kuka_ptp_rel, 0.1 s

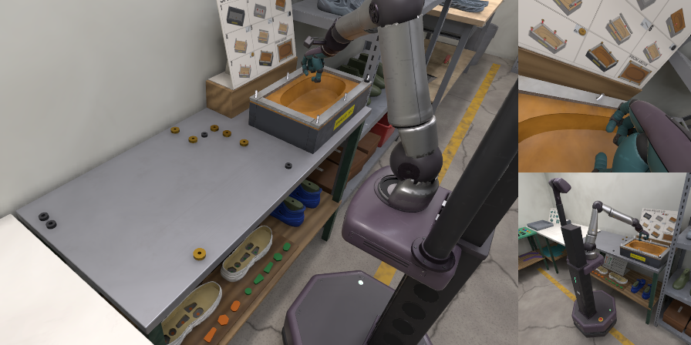R joints 0 25 -46 99 45 32 -40, 512 -294 976, 0 0 -100, 87 -50 0, 19, tips 17 23 107, 17 70 108, 7 43 74, -10 41 66, -22 39 59. Torso joints 601. Base. Camera 0 777 1509, 42 -65 -64, -81 -59 7

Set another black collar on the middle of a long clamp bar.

PTP_REL {A1 -3.94, A2 0.54, A3 -1.26, A4 -0.09, A5 -1.90, A6 -0.53, A7 4.37}
GRIP(18.8)
